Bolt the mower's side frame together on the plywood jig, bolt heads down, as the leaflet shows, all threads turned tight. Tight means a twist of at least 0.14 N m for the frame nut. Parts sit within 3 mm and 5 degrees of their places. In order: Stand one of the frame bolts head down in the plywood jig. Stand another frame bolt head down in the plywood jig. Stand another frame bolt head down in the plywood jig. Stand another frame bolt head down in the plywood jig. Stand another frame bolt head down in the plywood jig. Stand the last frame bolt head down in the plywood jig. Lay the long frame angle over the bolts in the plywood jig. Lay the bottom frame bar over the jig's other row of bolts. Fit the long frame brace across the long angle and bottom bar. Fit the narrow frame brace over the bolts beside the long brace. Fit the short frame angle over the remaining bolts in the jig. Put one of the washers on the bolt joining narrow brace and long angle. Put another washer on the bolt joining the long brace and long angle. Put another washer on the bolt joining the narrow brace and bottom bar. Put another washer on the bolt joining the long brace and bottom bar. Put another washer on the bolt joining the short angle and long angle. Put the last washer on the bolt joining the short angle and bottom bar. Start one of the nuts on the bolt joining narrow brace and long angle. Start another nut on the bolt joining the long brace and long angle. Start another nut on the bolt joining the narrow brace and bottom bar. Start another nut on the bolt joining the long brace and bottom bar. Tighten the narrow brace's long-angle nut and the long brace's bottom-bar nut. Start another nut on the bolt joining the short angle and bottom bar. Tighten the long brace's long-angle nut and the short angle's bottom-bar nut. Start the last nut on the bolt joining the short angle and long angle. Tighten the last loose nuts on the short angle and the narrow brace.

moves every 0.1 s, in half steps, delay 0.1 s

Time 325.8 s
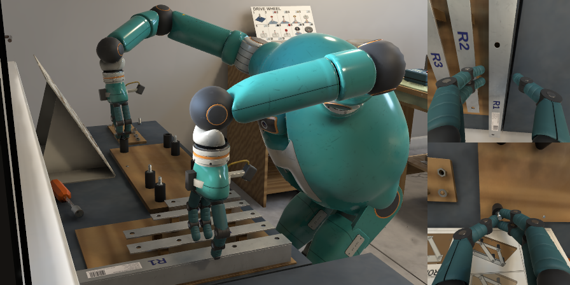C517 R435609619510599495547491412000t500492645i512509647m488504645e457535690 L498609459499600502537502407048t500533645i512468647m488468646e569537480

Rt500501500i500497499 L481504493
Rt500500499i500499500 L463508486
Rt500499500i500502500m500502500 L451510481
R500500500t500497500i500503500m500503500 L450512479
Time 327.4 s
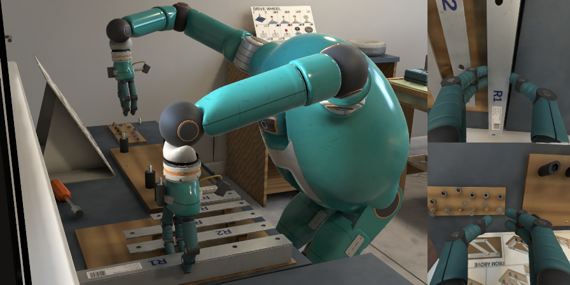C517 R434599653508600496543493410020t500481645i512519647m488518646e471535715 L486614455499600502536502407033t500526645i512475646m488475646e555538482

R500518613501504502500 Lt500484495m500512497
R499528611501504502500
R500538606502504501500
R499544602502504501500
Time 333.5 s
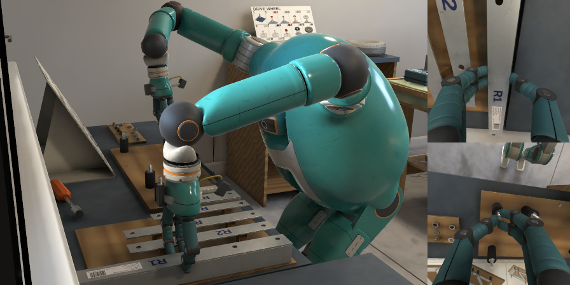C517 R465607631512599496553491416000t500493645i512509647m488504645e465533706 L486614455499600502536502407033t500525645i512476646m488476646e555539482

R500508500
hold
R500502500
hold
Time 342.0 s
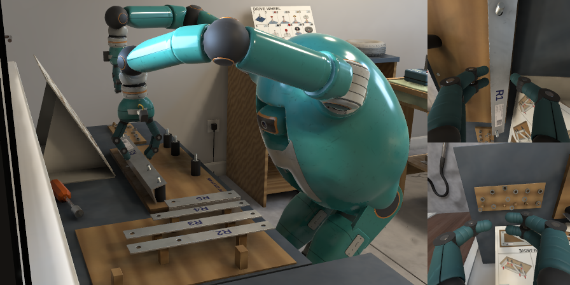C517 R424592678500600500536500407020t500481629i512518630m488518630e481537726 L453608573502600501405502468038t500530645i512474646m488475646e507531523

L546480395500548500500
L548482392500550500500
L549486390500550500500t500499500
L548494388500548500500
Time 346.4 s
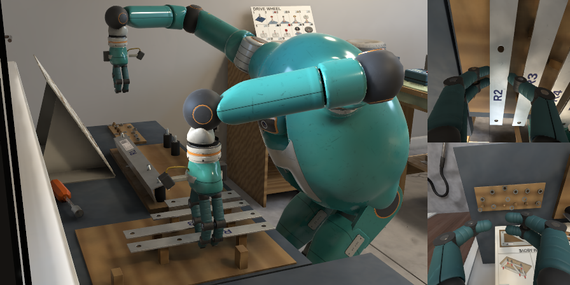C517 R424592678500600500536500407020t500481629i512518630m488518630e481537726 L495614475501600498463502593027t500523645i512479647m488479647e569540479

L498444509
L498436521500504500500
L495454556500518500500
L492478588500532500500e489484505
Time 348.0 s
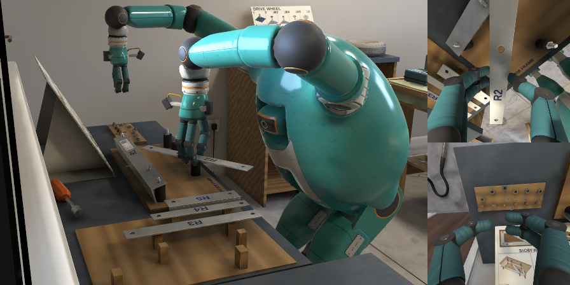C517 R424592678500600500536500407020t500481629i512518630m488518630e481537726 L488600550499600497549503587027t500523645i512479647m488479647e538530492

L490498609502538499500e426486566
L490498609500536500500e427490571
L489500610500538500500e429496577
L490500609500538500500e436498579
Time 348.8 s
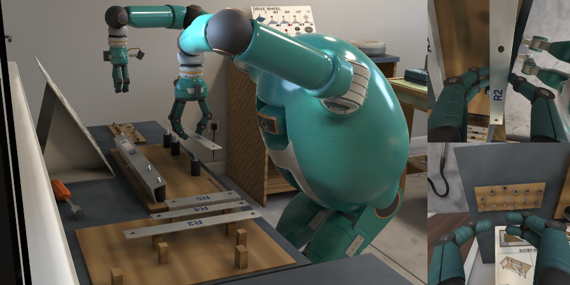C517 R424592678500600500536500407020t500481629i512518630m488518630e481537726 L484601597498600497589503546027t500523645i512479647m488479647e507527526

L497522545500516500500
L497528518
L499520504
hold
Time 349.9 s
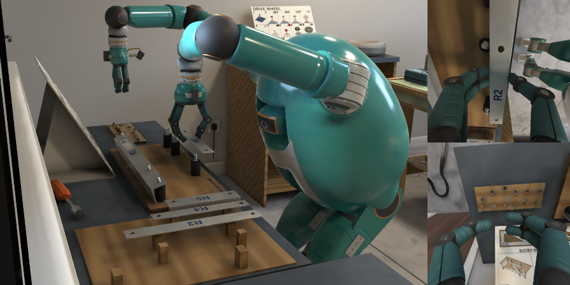C517 R424592678500600500536500407020t500481629i512518630m488518630e481537726 L484606606498600498593503537027t500523645i512479647m488479647e502531535

L469500488500500494500
L477504492499500496500
L488506495
L496508499
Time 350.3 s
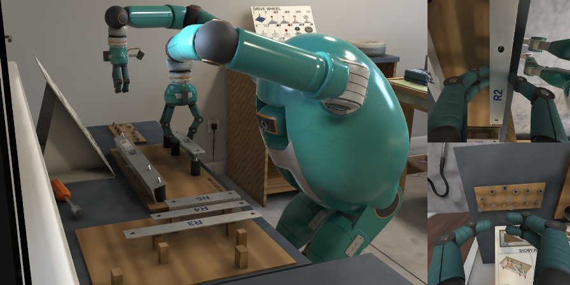C517 R424592678500600500536500407020t500481629i512518630m488518630e481537726 L478606604502600498593499537027t500523645i512479647m488479647e501534534

L498508501
L500510500
L501512502
L501514502
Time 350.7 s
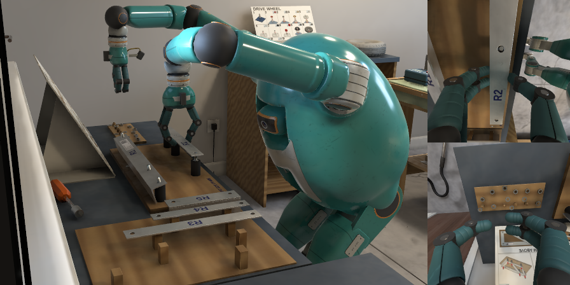C517 R424592678500600500536500407020t500481629i512518630m488518630e481537726 L477608603502600497593499537027t500523645i512479647m488479647e501535535

L500516500e499502502
L499516498
L500510500
hold
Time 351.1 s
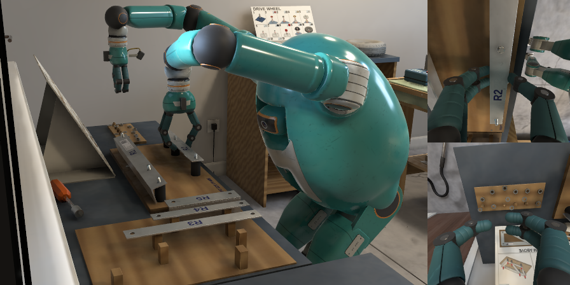C517 R424592678500600500536500407020t500481629i512518630m488518630e481537726 L477612603502600497593499537027t500523645i512479647m488479647e500536535

hold
hold
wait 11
Lt500494498i500504499m500504499
Lt500499500i500501500m500501500
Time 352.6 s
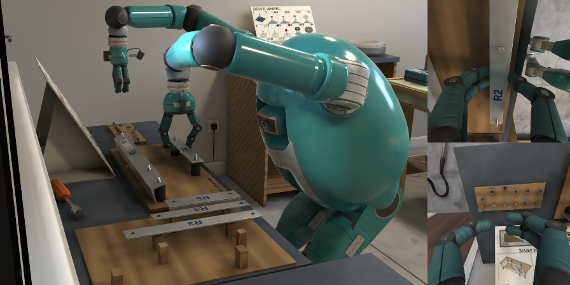C517 R424592678500600500536500407020t500481629i512518630m488518630e481537726 L477612603502600497593499537027t500523645i512479647m488479647e500536535

Lt500502500i500499500m500498500
Lt500503500i500497500m500497500
Lt500504500i500496500m500496500
L499498498t500506500i500493500m500494500
L503484491500496500500
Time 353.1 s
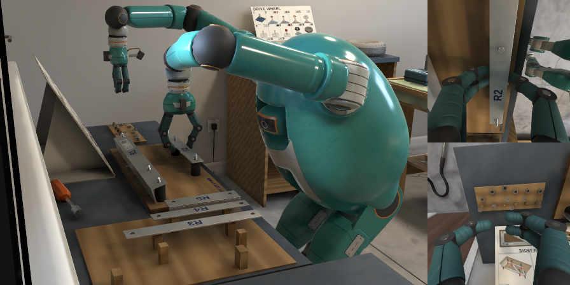C517 R424592678500600500536500407020t500481629i512518630m488518630e481537726 L477612603502600497593499537035t500527646i512475647m488475647e500536535

L508468479500490500500t500503500i500496500
L518466449500478500500
L530474416500464500500
L536478396501454502500e561474403
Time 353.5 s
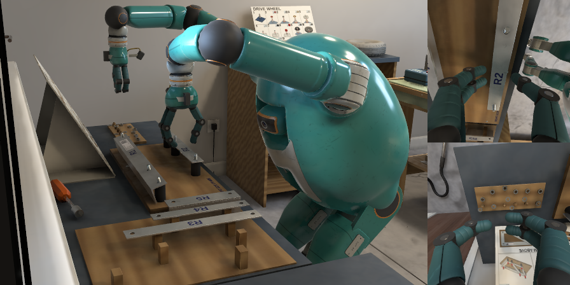C517 R424592678500600500536500407020t500481629i512518630m488518630e481537726 L480606595502600498588500548043t500531646i512471647m488471647e503533529

L539480386501450502500e575474401
L539486384500450500500e582484403
L539492384500452500500e588494409
L539496384500452500500e596500415
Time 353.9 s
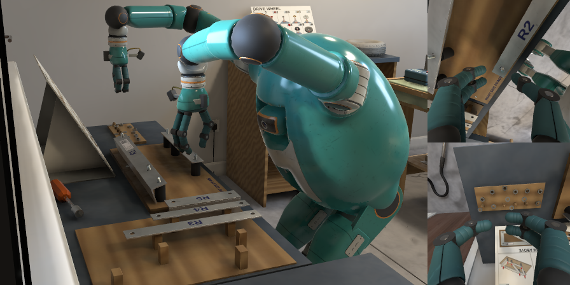C517 R424592678500600500536500407020t500481629i512518630m488518630e481537726 L488602570501600499564500577043t500531646i512470647m488471647e519528507

L541500384498452501500e601506424
L541500386498452499500e606510434
L539500384498450499500e610512443
L539504384498450501500e613518452
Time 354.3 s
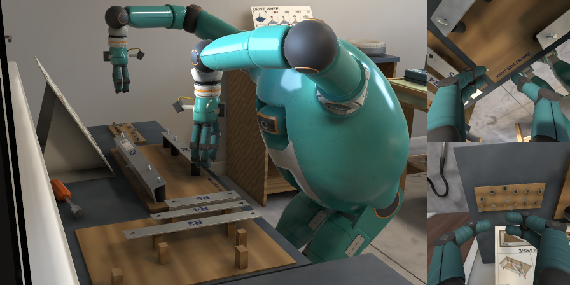C517 R424592678500600500536500407020t500481629i512518630m488518630e481537726 L497602545501600499532500595043t500531646i512470647m488471647e542529490

L539506386498452501500e610520463
L539512386498452501500
L538518387498452501500
L537524391498452501500
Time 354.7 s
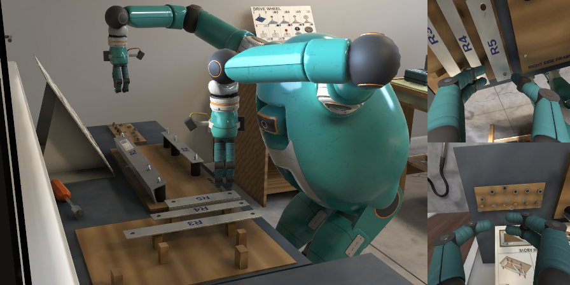C517 R424592678500600500536500407020t500481629i512518630m488518630e481537726 L506604519500600499494501600043t500531646i512470647m488471647e567534481

L535526398498456501500
L527522423498466501500
L516514449500478500500
L507506475499488498500
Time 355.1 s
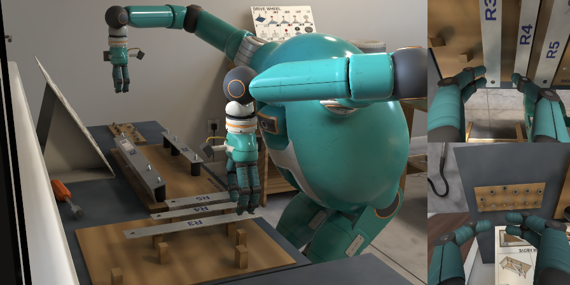C517 R424592678500600500536500407020t500481629i512518630m488518630e481537726 L513609500500600499466501594043t500531646i512470647m488471647e584539480

L502502493
L500500500498500501500
hold
hold
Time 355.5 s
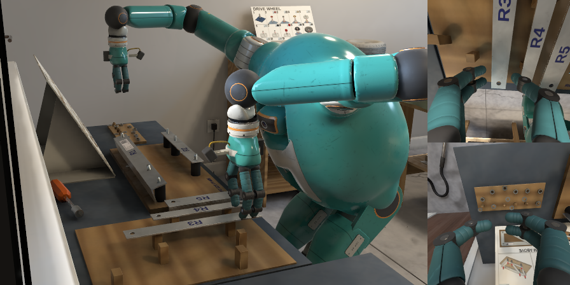C517 R424592678500600500536500407020t500481629i512518630m488518630e481537726 L513609498501600498462502593043t500531646i512470647m488471647e586540480

L499500502
hold
hold
hold
L479502492
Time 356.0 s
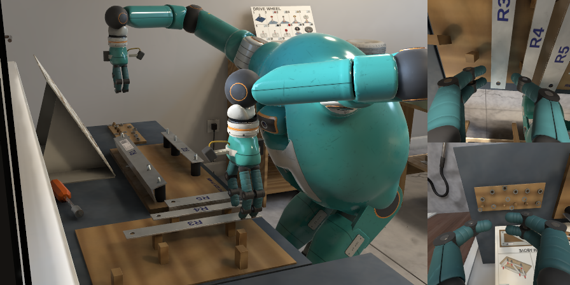C517 R424592678500600500536500407020t500481629i512518630m488518630e481537726 L513609498501600498463502593043t500531646i512470647m488471647e586539480

L455504482
L434504476
L426506474500502500500e429492500
L425506472e430492504
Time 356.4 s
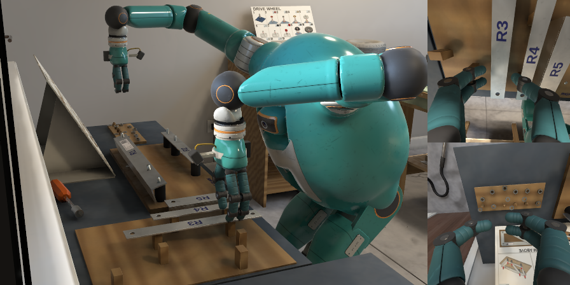C517 R424592678500600500536500407020t500481629i512518630m488518630e481537726 L507610495501600498463502593043t500531646i512470647m488471647e577539480

L433508476e439496505
L458516483
L481520491t500495500i500505500m500505500
L495514497m500506500
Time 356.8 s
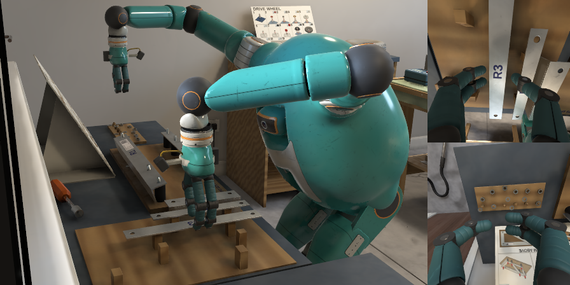C517 R424592678500600500536500407020t500481629i512518630m488518630e481537726 L491612489501600498463502593043t500531646i512470647m488471647e564538481

Lt500494500i500506500
L500502500t500494500i500506500m500506500
Lt500494500i500506500m500506500
Lt500497500i500506500m500506500
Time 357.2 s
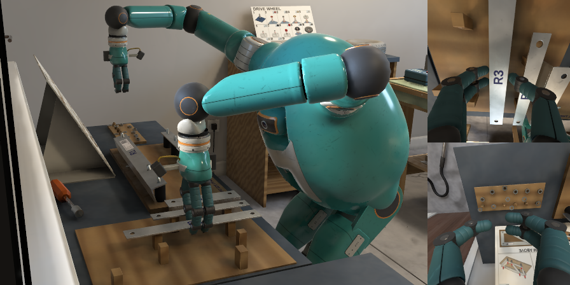C517 R424592678500600500536500407020t500481629i512518630m488518630e481537726 L490614489501600498463502593031t500524646i512476647m488476647e563539481

Lt500497499i500502499m500502499
L500500500t500493497i500504498m500505498
Lt500488496i500507497m500507497
hold
Li500508498m500508498
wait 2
L500482500
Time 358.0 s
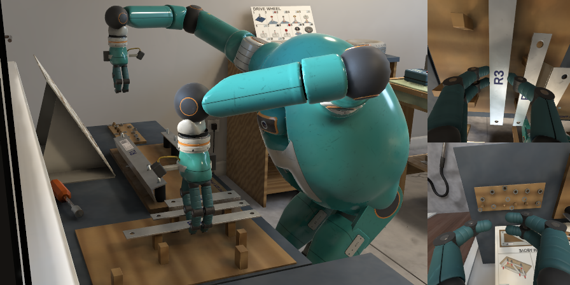C517 R424592678500600500536500407020t500481629i512518630m488518630e481537726 L490614489501600498463502593027t500523645i512478647m488478647e563539480

L501462502
L500444508
L496436522500498500500
L491454553500484500500
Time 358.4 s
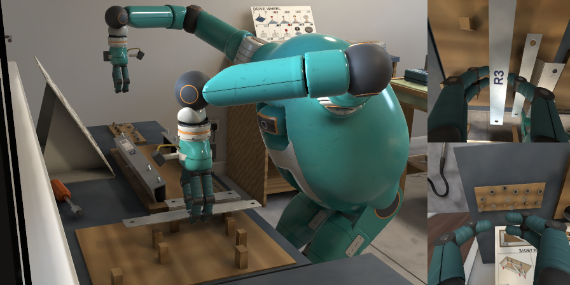C517 R424592678500600500536500407020t500481629i512518630m488518630e481537726 L490609489501600498463502593027t500523645i512478647m488478647e564537481

L485478584500470500500
L482492603502466499500e456480515
L482498608502466499500e447478520
L482500608499466498500e442482521
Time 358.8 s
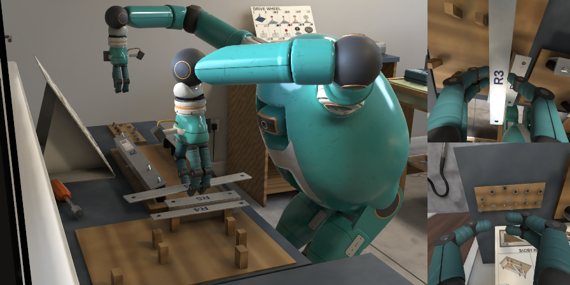C517 R424592678500600500536500407020t500481629i512518630m488518630e481537726 L487600506501600498447502585027t500523645i512478647m488478647e559534483

L483500605499466498500e437482527
L481498606502466499500e438480531
L481500606502466499500e435482536
L482500608500466500500e431482543
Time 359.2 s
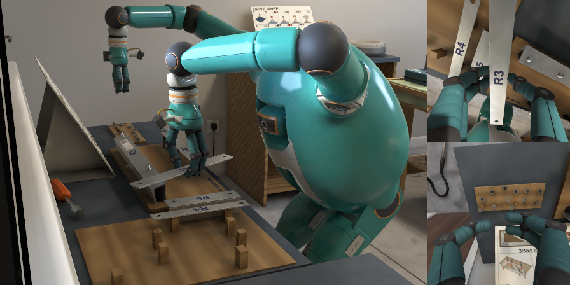C517 R424592678500600500536500407020t500481629i512518630m488518630e481537726 L484600527502600498430502571027t500523645i512478647m488478647e545529489

L482500608500466500500e431482549
L482498608500466500500e433482555
L481498606500466500500e435484561
L483500605502466499500e438486566
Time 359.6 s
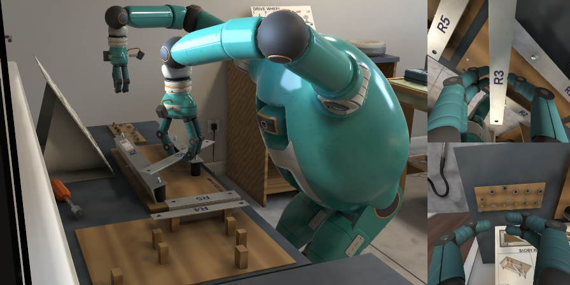C517 R424592678500600500536500407020t500481629i512518630m488518630e481537726 L479600554502600498412502548027t500523645i512478647m488478647e529525500

L483500605502466501500e442484573
L484502594500468500500e450488571
L485508577500472500500e460494562
L491520548500484500500
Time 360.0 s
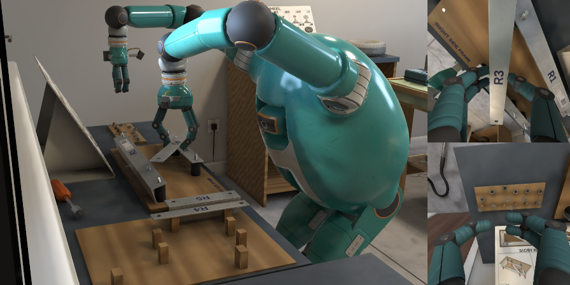C517 R424592678500600500536500407020t500481629i512518630m488518630e481537726 L476601574502600499404502528027t500523645i512478647m488478647e516522516

L496526522
L500518506
L500506500502500501500
L500500500
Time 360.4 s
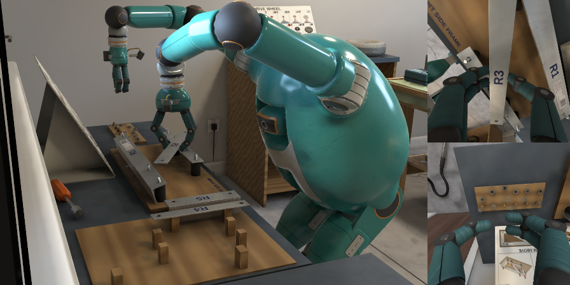C517 R424592678500600500536500407020t500481629i512518630m488518630e481537726 L474605583502600499402502518027t500523645i512478647m488478647e511524522

hold
hold
hold
hold
L484500503
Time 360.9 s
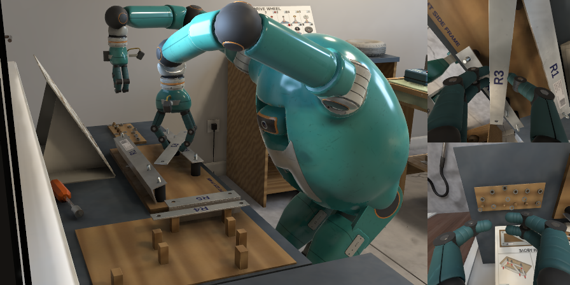C517 R424592678500600500536500407020t500481629i512518630m488518630e481537726 L474605583501600500402501518027t500523645i512478647m488478647e511524521

L468500505
L466502506
L474504504
L486506502498502501500
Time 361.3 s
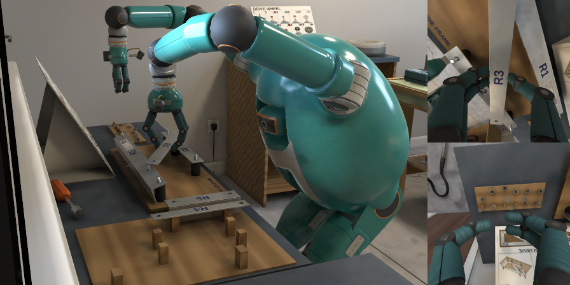C517 R424592678500600500536500407020t500481629i512518630m488518630e481537726 L469605584501600500402501518027t500523645i512478647m488478647e509525524

L494508500
L498508501500500500500
L500508500
L500510500
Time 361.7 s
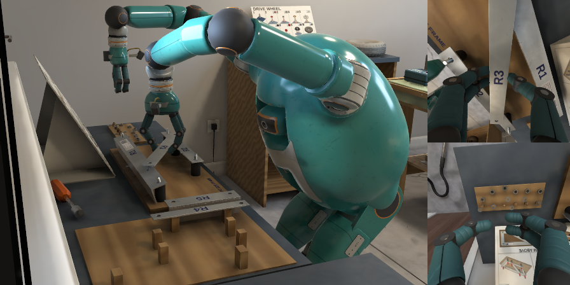C517 R424592678500600500536500407020t500481629i512518630m488518630e481537726 L467607584502600499402502518027t500523645i512478647m488478647e508527525

L500512500
L500514500
L500514500
L500512500m500509497
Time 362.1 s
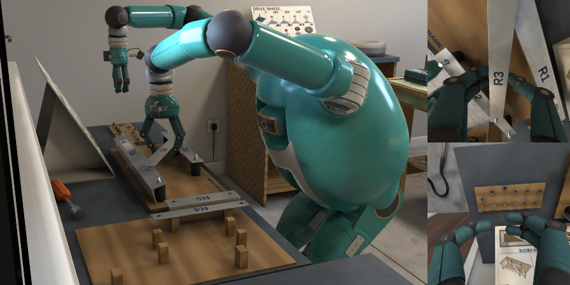C517 R424592678500600500536500407020t500481629i512518630m488518630e481537726 L467609584501600499402501518027t500522645i512478647m488478647e507528525

Lt500495499i500505499m500506499
Lt500496499i500504499
Lt500496499i500504499
Lt500495499i500504500m500503500
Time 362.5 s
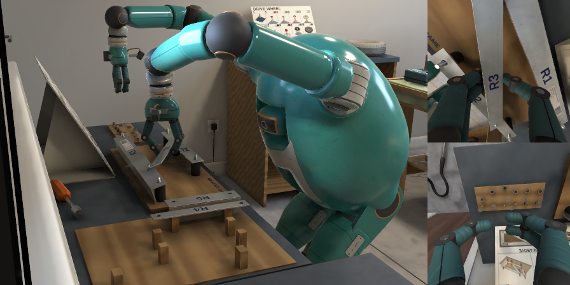C517 R424592678500600500536500407020t500481629i512518630m488518630e481537726 L467611584502600499402502518009t500513643i512486645m488487645e507529525

hold
Lt500495499
Lt500494498i500505499m500503499
Lm500504499
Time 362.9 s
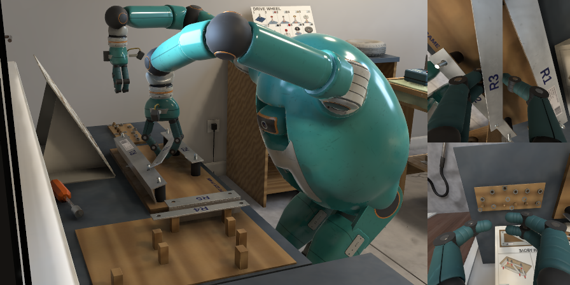C517 R424592678500600500536500407020t500481629i512518630m488518630e481537726 L467611584501600499402501518007t500512644i512487645m488488645e507529525

L504500499t500494498
L506500500t500496498i500503499m500502499
L504500499t500499500i500501500m500499500
L502500499t500501500i500499500m500498500
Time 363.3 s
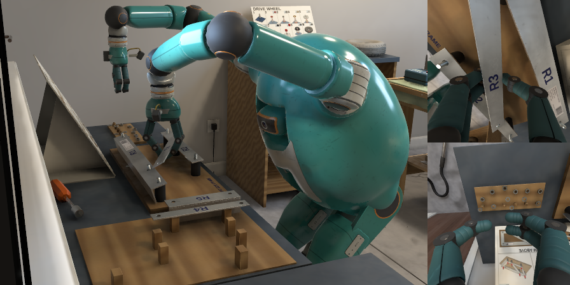C517 R424592678500600500536500407020t500481629i512518630m488518630e481537726 L468611584501600499402501518005t500511644i512488645m488490645e507529525

Lt500503500i500497500m500496500
Lt500504500i500496500m500496500
Lt500504500i500495500m500495501
Lt500514501i500486501m500487502
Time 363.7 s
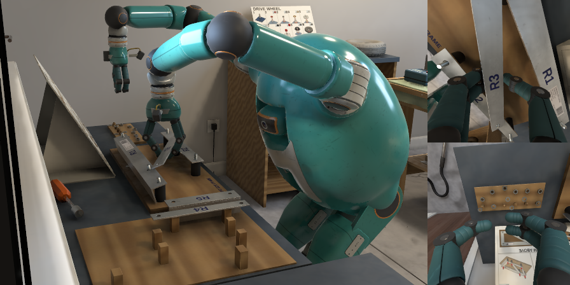C517 R424592678500600500536500407020t500481629i512518630m488518630e481537726 L468611584501600499402501518012t500515644i512485645m488486645e507529524

Lt500521501i500480501m500480501
Lt500518501i500483501
hold
Li500496500m500495500
